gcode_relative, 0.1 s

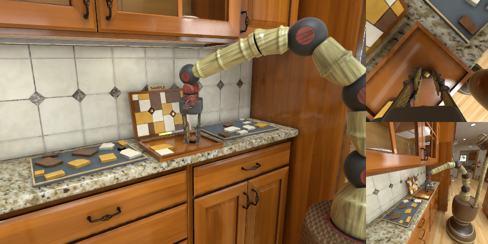R 651 40 38, 9 -17 -98, -90 -43 0, 31. Base. Camera 39 847 351, 62 -75 -23, -77 -63 -2

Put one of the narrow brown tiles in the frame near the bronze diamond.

G91 G1 X-0.3 Y-1.1 Z6.3
